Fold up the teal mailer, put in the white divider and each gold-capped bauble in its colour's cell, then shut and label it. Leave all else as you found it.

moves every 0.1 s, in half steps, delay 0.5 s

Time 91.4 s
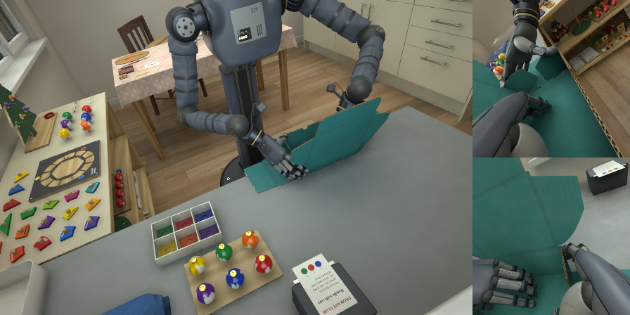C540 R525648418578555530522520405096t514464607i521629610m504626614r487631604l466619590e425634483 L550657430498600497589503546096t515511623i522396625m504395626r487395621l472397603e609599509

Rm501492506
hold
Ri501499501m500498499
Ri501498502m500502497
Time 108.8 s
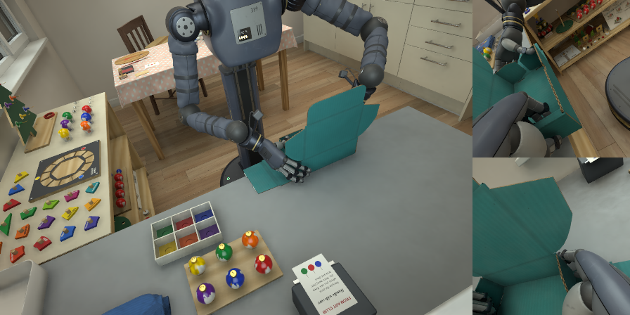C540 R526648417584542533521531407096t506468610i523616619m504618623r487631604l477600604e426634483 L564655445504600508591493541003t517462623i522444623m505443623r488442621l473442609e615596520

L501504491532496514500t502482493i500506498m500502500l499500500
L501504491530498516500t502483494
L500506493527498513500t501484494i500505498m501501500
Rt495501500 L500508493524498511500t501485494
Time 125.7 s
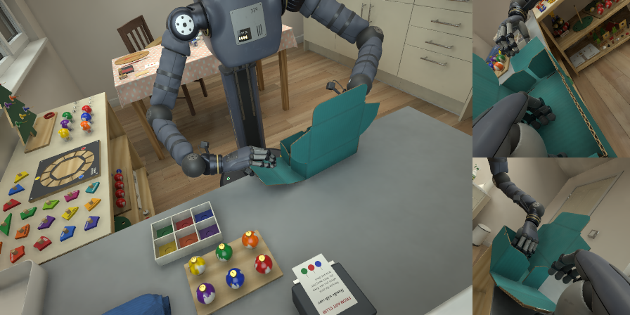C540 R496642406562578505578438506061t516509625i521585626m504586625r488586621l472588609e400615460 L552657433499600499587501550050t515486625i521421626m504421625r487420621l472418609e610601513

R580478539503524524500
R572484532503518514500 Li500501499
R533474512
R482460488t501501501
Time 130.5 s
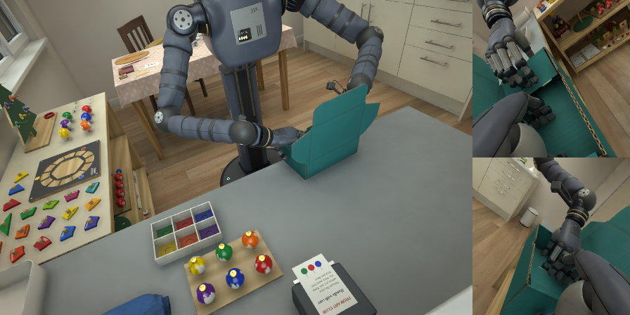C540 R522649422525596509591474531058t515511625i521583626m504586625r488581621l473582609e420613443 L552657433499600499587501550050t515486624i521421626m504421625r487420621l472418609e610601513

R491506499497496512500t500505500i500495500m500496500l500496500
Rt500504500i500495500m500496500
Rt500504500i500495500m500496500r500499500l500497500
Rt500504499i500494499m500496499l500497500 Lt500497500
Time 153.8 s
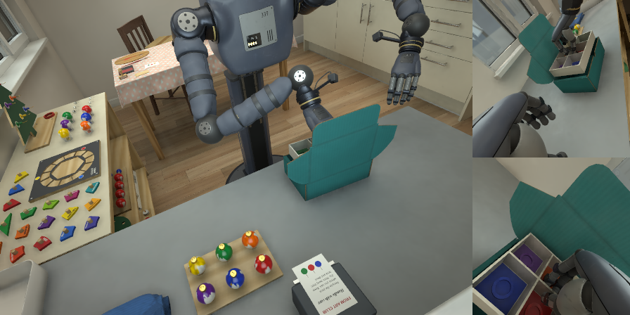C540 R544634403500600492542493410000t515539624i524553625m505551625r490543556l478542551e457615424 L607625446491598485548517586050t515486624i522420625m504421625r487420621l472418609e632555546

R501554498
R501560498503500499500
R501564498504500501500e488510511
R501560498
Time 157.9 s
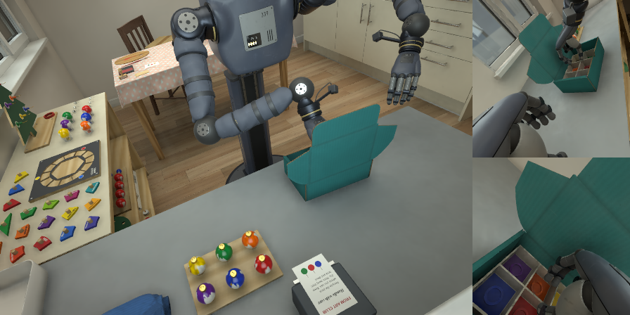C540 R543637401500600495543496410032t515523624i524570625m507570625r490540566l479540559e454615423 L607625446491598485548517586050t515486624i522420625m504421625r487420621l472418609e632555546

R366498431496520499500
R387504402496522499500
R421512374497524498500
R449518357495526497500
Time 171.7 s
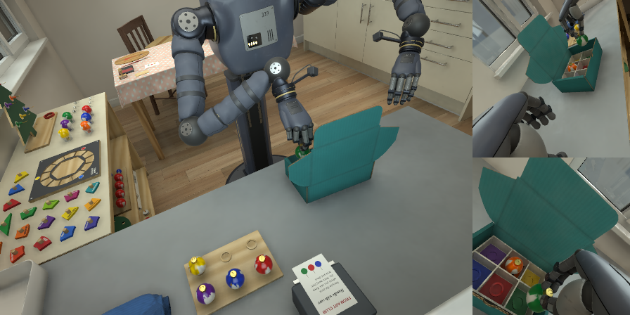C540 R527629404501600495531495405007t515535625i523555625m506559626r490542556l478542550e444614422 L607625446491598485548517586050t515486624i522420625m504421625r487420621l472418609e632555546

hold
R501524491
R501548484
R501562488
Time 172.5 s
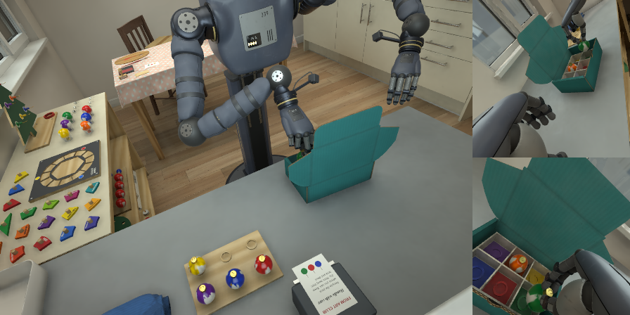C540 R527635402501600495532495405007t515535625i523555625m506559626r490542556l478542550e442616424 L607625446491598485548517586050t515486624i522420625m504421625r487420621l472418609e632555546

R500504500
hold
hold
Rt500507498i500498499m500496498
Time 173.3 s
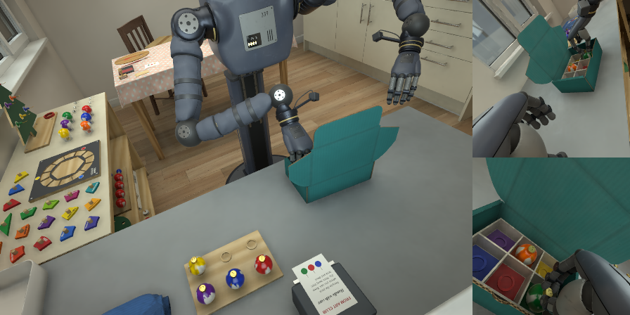C540 R527646402502600495531495405007t515535625i524555625m507558625r490543556l478542550e439618426 L607625446491598485548517586050t515486624i522420625m504421625r487420621l472418609e632555546

Rt500493500i500509500m500508500r500499502l500499501
Rt500489499i500512500m500509500r500500504l501498505
Rt500493499r500499505l500499504
Rr500499503l500500504
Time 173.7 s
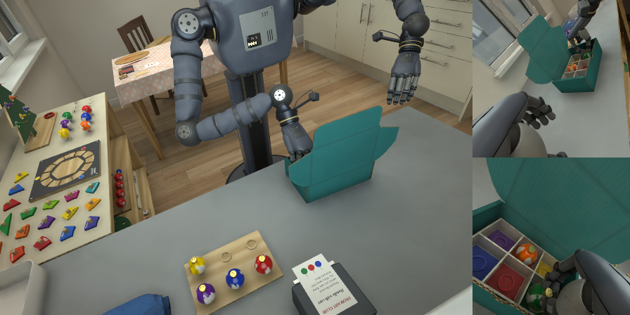C540 R527646402502600495532495405011t515532625i524557625m507560625r490543556l478542550e439618426 L607625446491598485548517586050t515486624i522420625m504421625r487420621l472418609e632555546

Rr500497504l500499504
Rt500500501
Rt499500501r500499503l501499503
R498486499r500500502
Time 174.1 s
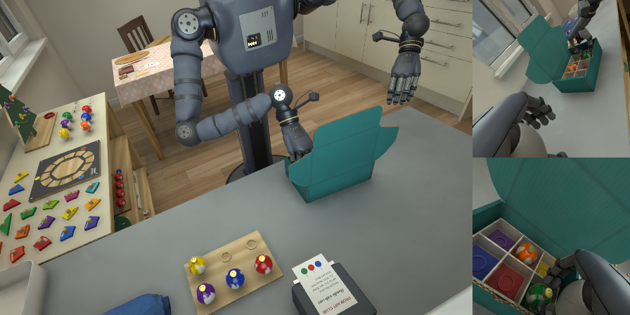C540 R527646402502600495532495405031t515523624i524569625m507569625r490543560l478540554e439618426 L607625446491598485548517586050t515486624i522420625m504421625r487420621l472418609e632555546

R494460498
R476436489500502500500r500500501
R448420477500504500500
R413428461500508500500
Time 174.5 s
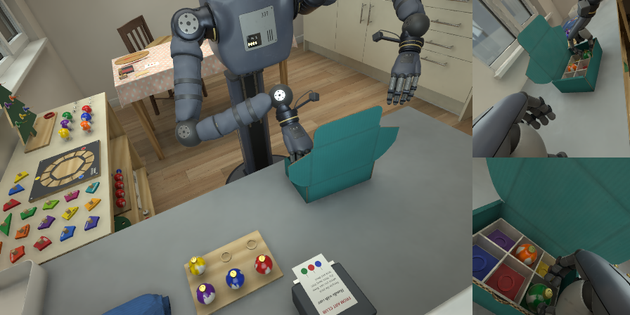C540 R527646402502600495531495405032t515523625i524570625m507570625r490540564l478539558e439618426 L607625446491598485548517586050t515486624i522420625m504421625r487420621l472418609e632555546

R381454444500514500500e398460494
R373478424500516500500e384454504
R386488401500518500500e401454508
R417496379500516500500e442462500
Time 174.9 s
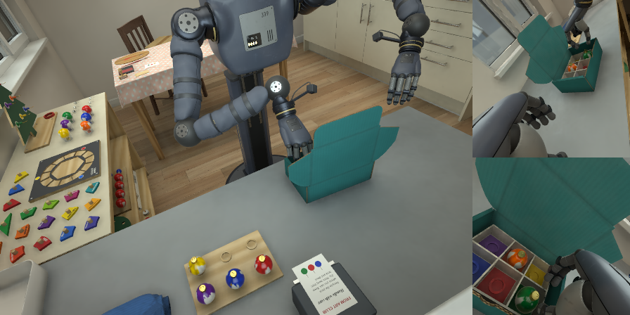C540 R522634399502600495530494405032t515523625i524570625m507570625r490540565l479539559e437614423 L607625446491598485548517586050t515486624i522420625m504421625r487420621l472418609e632555546

R455504359497514501500e490474483
R482510348497514501500e526484469
R491514345498514499500e547486462
R493520353498510499500
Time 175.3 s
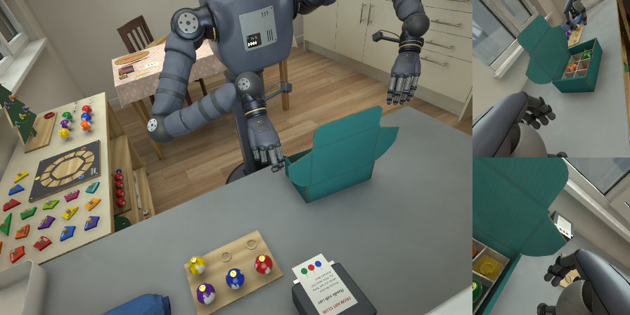C540 R497627384502600495519494402032t515523625i524570625m507570625r490540566l479539559e415605423 L606625446491598485548517586050t515486624i522420625m504421625r487420621l472418609e632555546

R492530369497508501500
R492536398
R495534429
R499524458
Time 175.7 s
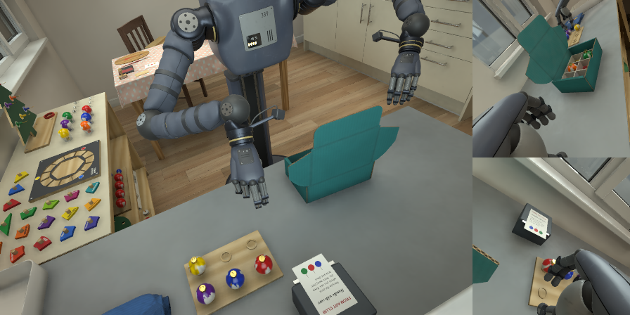C540 R490629352501600494509494401032t515523625i524570625m507570625r490540566l479539559e418601418 L607625446491598485548517586050t515486624i522420625m504421625r487420621l472418609e632555547

R501512484
hold
hold
hold
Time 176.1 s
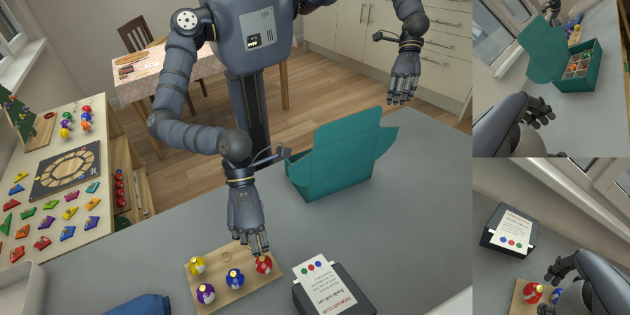C540 R488635330501600494505494400032t515523625i524570625m507570625r490540566l479539559e427599413 L607625446491598485548517586050t515486624i522420625m504421625r487420621l472418609e632555547

R503516499t500507499i500496500m500495500
R503532499
R503542499t500506500i500496500m500495500
R503536499t500503500i500496500m500495500
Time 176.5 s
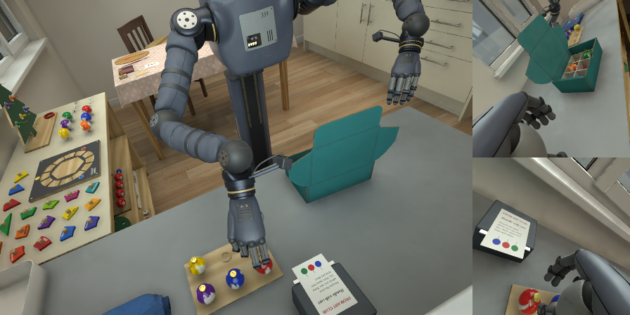C540 R488637328501600493506493400032t515523625i524570625m507570625r490540566l479539559e429599412 L606625446491598485548517586050t515486624i522420625m504421625r487420621l472418609e632555547

R502524501t500503500i500496500m500495500
Rt500504500i500496500m500495500
R500500500t500504500i500496500m500495500
Rt500504500i500495500m500495500
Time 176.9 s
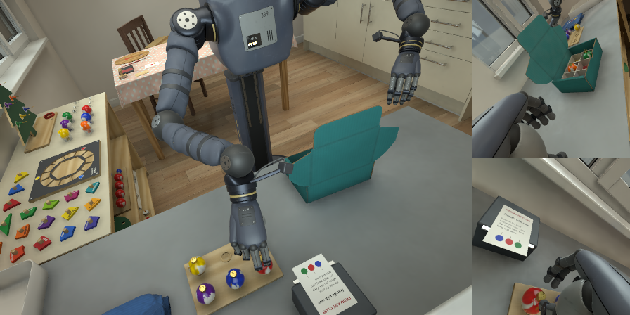C540 R488642328501600493506493400021t515529624i524566625m507565625r490540566l479539559e430601413 L607625446491598485548517586050t515486624i522420625m504421625r487420621l472418609e632555547

Rt501500500i500495500m499500500
Ri500495500
Rt500500499i500495500
Ri500495500
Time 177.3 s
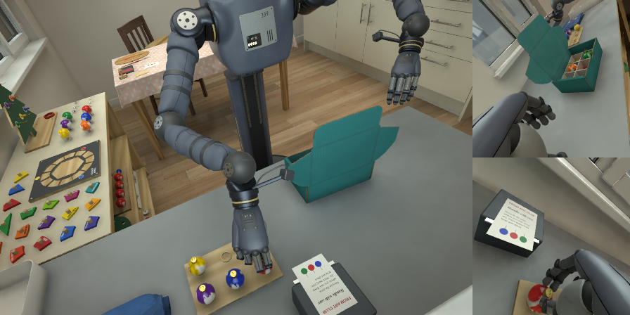C540 R489645328501600493506493400013t515532625i524561625m507560626r490540566l479539559e430602414 L607625446491598485548517586050t515486624i522420625m504421625r487420621l472418609e632555547

Rt500503499i499498499m500498499
R500496500t501507499i499498499m500496499r500501499l500500499
R500476500m500497499r500500497l500500497
R500450500t501508499i499497499m500497499
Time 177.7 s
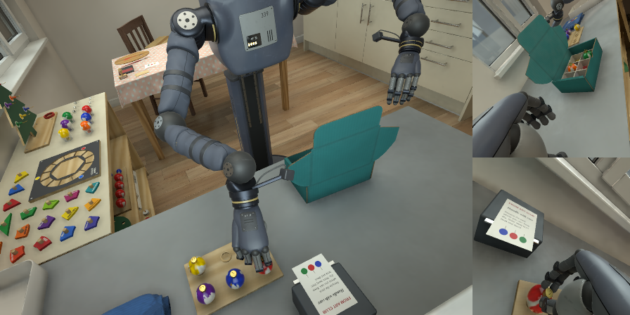C540 R489645328501600493506493400011t515532625i524555626m506560626r490540566l479539559e430602414 L607625446491598485548517586050t515486624i522420625m504421625r487420621l472418609e632555547

R499420504t500508498i499496498m500496498r500500497l501501497e488470485
R499404519r500500497e481466485
R501414559500496500500t500509497m500495497r500500497l501501498
R505444607502490501500r500500497l500500498
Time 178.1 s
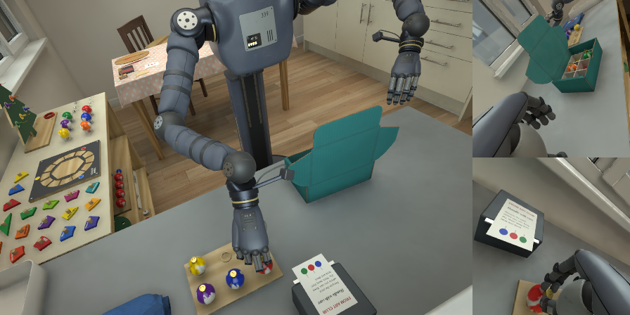C540 R489643328501600493506493400008t515533624i524554625m506559626r490540564l479539558e430601413 L607625446491598485548517586050t515486624i522420625m504421625r487420621l472418609e632555547

R504474640503488499500t501510497i499496499m500494498l500500498
R504492655503486499500t501511496m500493497r500501498l500500498
R505502660502486501500i499495498l500501498e444514540
R511504659502486501500r499501498e460512534
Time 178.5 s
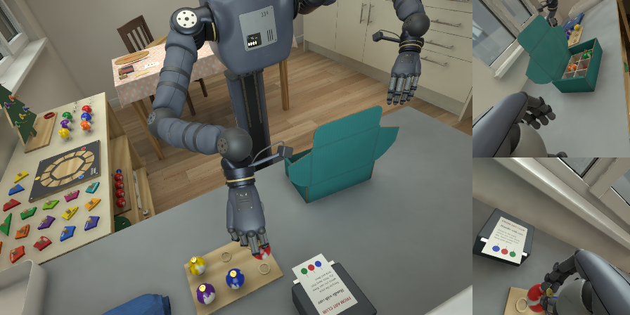C540 R489626333501600493507493401007t515534624i524554625m506559625r490540560l479540555e425596412 L607625446491598485548517586050t515486624i522420625m504421625r487420621l472418609e632555546

R534506651504486501500r499501499l500501499e495522521
R563504636504488501500l500501499e543536505
R598504605502490501500i499496499r500502499e595544484
R628504574502492501500e635542475
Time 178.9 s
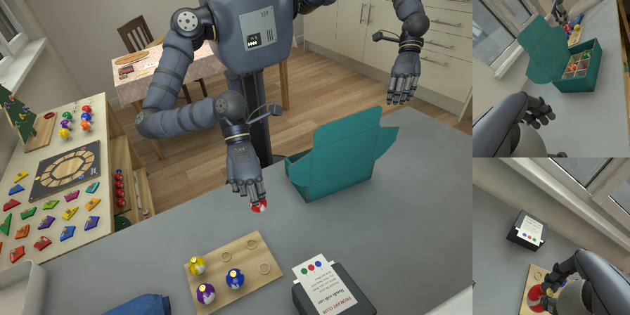C540 R490622364501600493516493402006t515535624i524553625m506559625r491541558l479541552e413600420 L606625446491598485548517586050t515486624i522420625m504421625r487420621l472418609e632555546

R643504556503492499500e652532479
R643502548503492499500t501509498i499497499m499494498e650518488
R634506545502494501500t501511497m499493497e636510498
R616512539500496500500t501510497m500494497e613504508
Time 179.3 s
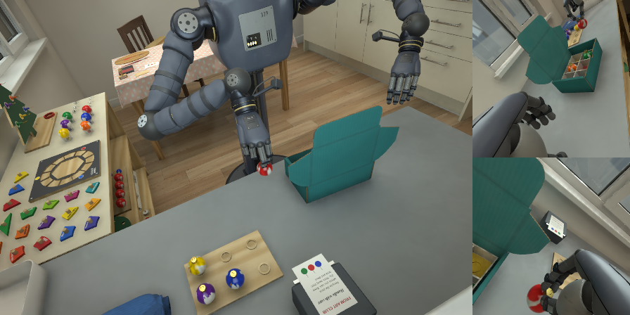C540 R502623392502600494525493403006t515534624i524553625m506559625r490542556l478542551e420606421 L606625446491599485548517586050t515486624i522420625m504421625r487420621l472418609e632555546

R574530526t501511496
R533542512501498498500i499496498m500493497
R506532502501498498500
R498512499t501507498i499498499m500495498
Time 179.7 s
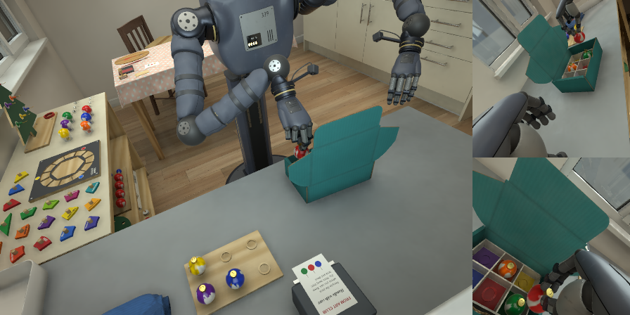C540 R532624403501600495530495405006t515535624i524553625m506559625r490543556l478542551e451611418 L607625446491599485548517586050t515486624i522420625m504421625r487420621l472418609e632555546

hold
hold
R500522500
R500546500
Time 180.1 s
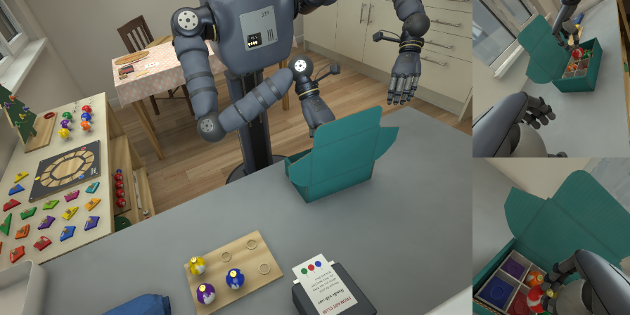C540 R542630407501600495531495405006t515535624i524553625m506559625r490543556l478542551e459613421 L607625446491598485548517586050t515486624i522420625m504421625r487420621l472418609e632555546

R498560499498500499500
R498558499
R500546500
R502530501e493504503
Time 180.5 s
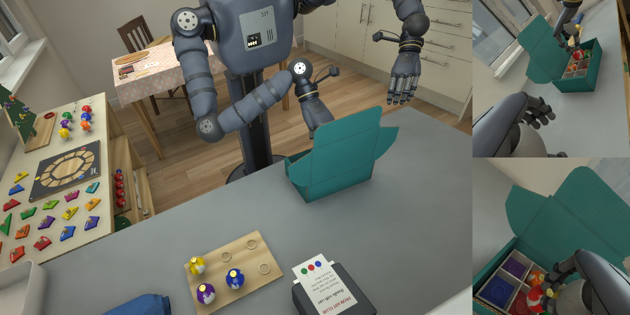C540 R542632407502600495531495405007t515534624i524554625m507559625r490543556l478542551e458614422 L607625446491598485548517586050t515486624i522420625m504421625r487420621l472418609e632555546

R500514500
hold
hold
hold
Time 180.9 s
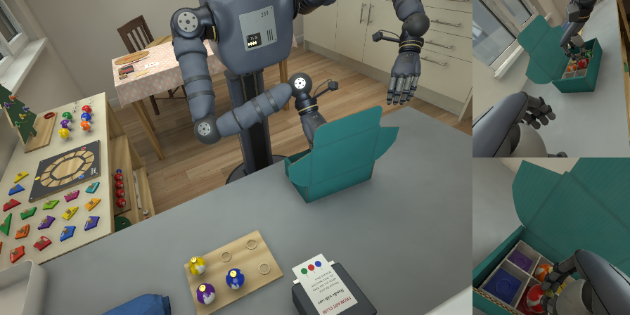C540 R542644407502600495531494405007t515534624i524554625m507559625r490543556l478542551e455617425 L606625446491598485548517586050t515486624i522420625m504421625r487420621l472418609e632555546

Rt500504499i500499500m500497499
Rt501500500i500499500m500499500
Rt500498500i500501500m500502500
Rt500497500i500503500m500503500
Rt500497500i500505500m500504500
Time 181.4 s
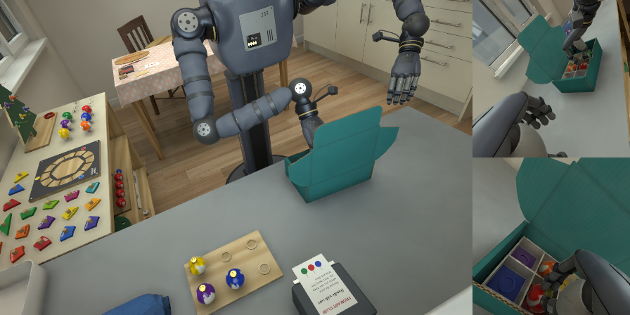C540 R542645407502600495531494405007t515534624i524554625m507559625r490543556l478542551e454617425 L607625446491598485548517586050t515486624i522420625m504421625r487420621l472418609e632555546

Rt500492500i500512500m500507500r500499502l500499501
Rt500491500i500513500m500508500r500500504l501497503
Rt500494500i500510500r500499503l500499504
Rt500498500r500498506l500499503
Rr500498505l500501504
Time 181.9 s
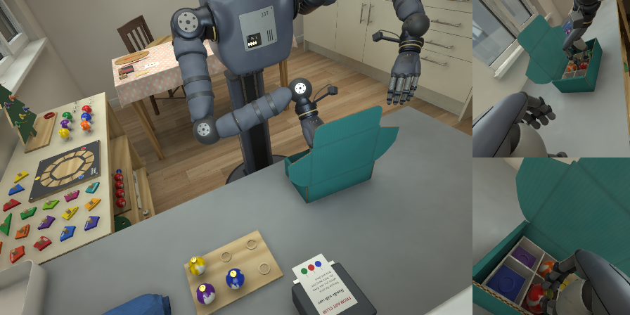C540 R542646407502600495531494405013t515531624i524556625m507562625r490543556l478542551e454617425 L607625446491598485548517586050t515486624i522420625m504421625r487420621l472418609e632555546

Rr500499505
Rr500500502l500500502
R498486499r500500502l500500501
R497462498r500500501
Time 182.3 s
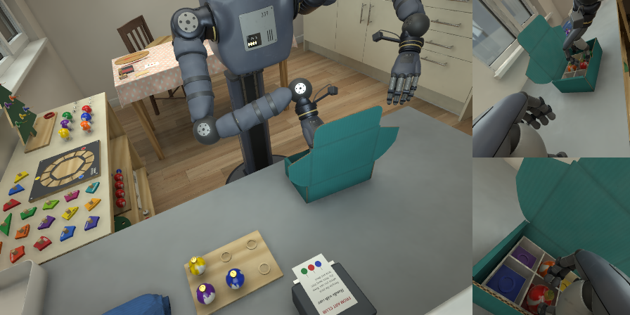C540 R542646407502600495531494405031t515523624i524569625m507570625r490541561l478540555e454617425 L607625446491598485548517586050t515486624i522420625m504421625r487420621l472418609e632555546

R480438491l501500501
R453422483500502500500
R419430467500506500500l500499501e441474473
R385456452500508500500l500499501e402476480
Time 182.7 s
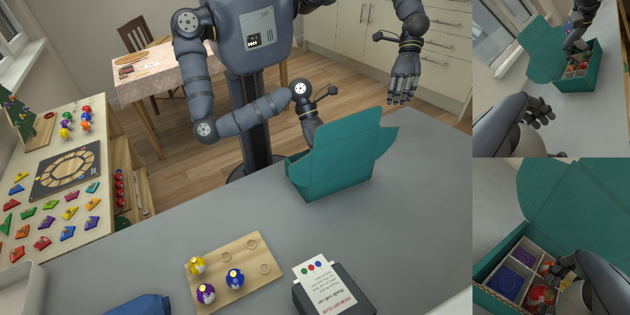C540 R542645406502600495531494405032t515523624i524570625m507570625r490540565l478540558e454617425 L607625446491598485548517586050t515486624i522420625m504421625r487420621l472418609e632555546

R365480443501510503500e374478494
R361488442501512503500e367472507
R367488432500512500500e370462514
R378490420500512500500e381454516
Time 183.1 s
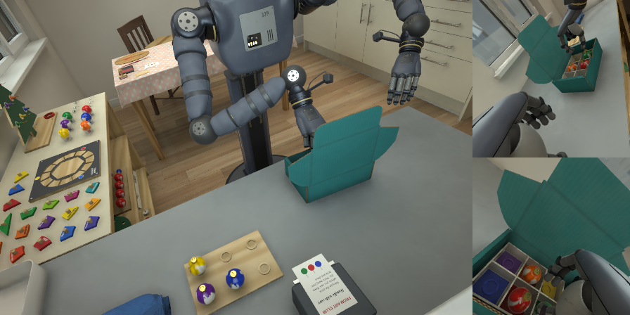C540 R533630403502600494529494405032t515523624i524570625m507570625r490540566l479540559e449613420 L607625446491598485548517586050t515486624i522420625m504421625r487420621l472418609e632555546

R397496399499512502500
R423502378499510502500
R443508363500510500500
R452508357498510499500
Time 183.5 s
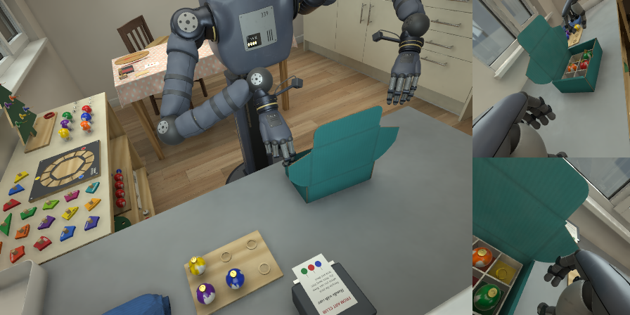C540 R504627390501600494522494403032t515523624i524570625m507570625r490540566l478539559e421607421 L606625446491598485548517586050t515486624i522420625m504421625r487420621l472418609e632555546

R455510356497510501500
R456512357497510501500
R461520368498508499500
R465530384498506499500e539488471
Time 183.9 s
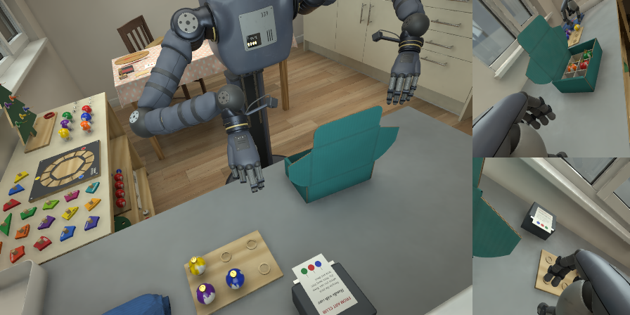C540 R486627365500600494514494401032t515523624i524570625m507570625r490540566l478539559e409599422 L606625446491598485548517586050t515486624i522420625m504421625r487420621l472418609e632555547

R469534409497504501500
R478532437
R489524463
hold
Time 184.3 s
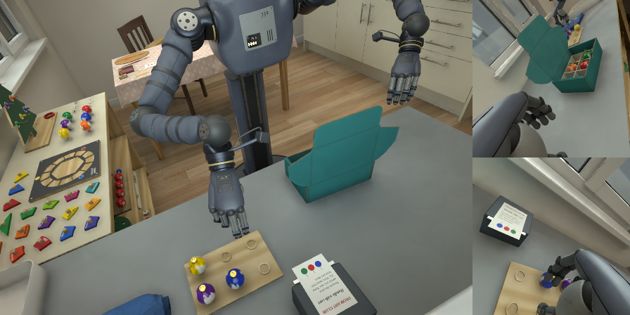C540 R476630335500600494507494400032t515523624i524570625m507570625r490540566l478539559e415596416 L606625446491598485548517586050t515486624i522420625m504421625r487420621l472418609e632555547

hold
hold
hold
R503518499t500504500i500496500m500495500
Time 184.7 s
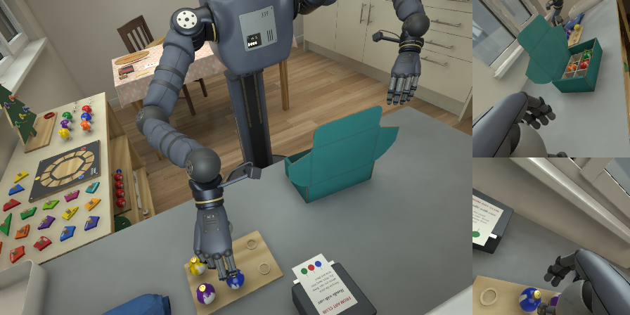C540 R471636320500600494505494400032t515523624i524570625m507570625r490540566l478539559e420595413 L606625446491599485548517586050t515486624i522420625m504421625r487420621l472418609e632555547

R503536499
R502544501t500504500i500496500m500494500
R501538498t500504500i500496500m500494500
R500524500i500496500m500494500
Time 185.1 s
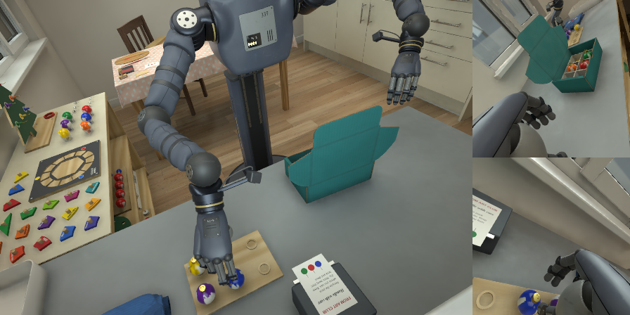C540 R471636320500600493505493400032t515523624i524570625m507570625r490540566l478539559e421595413 L607625446491598485548517586050t515486624i522420625m504421625r487420621l472418609e632555546

Rt500504500i500496500m500494499
Rt500504500i500496500m500494499
Rt500504500i500496500m500495500
Rt500505500i500495500m499500500
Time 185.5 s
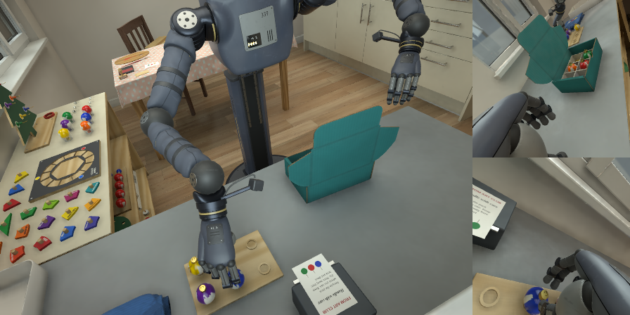C540 R471644320500600493505493400021t515528624i524565625m507563626r490540566l478539559e423597414 L607625446491598485548517586050t515486624i522420625m504421625r487420621l472418609e632555546

Rt500501500i500495500
R500502500i500495500
Ri499495500
Rt501507498i499499499m500497499
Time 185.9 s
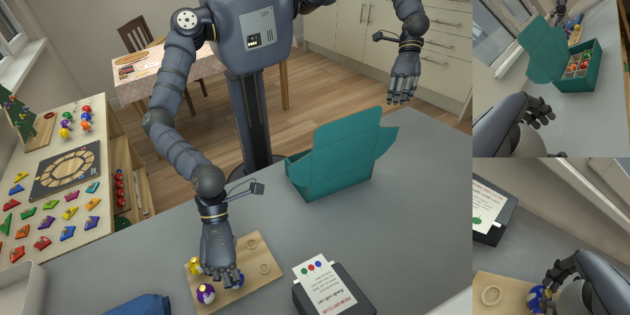C540 R471645320500600493506493400012t515531625i524560625m507558626r490540566l478539559e423598414 L607625446491598485548517586050t515486624i522420625m504421625r487420621l472418609e632555546

R500498500t501512497i499498498m500495498r500500497l500500498
R500480500t501510498m500497499l501500497
R500454500t501509498i499496499m500496499r500500497
R501422503t500509498m500495498r500500497l501501498
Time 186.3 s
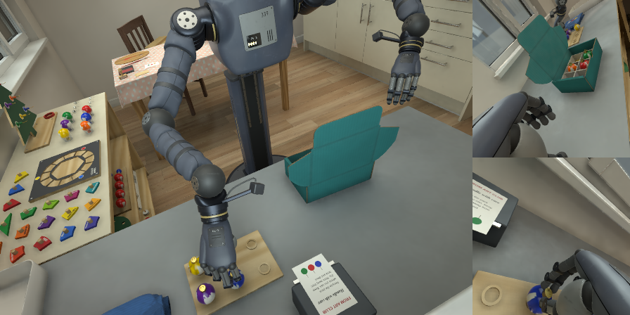C540 R471645320500600493505493400010t515531625i524555626m506558625r490540566l478539559e423598414 L607625446491598485548517586050t515486624i522420625m504421625r487420621l472418609e632555546

R503404514i499495498r500500497l501500498
R516414552500496500500r500500497l500500498e466476501
R527438593502492501500t501510497r500500497l500500498
R535470627502490501500t501511496m500494497l500500498
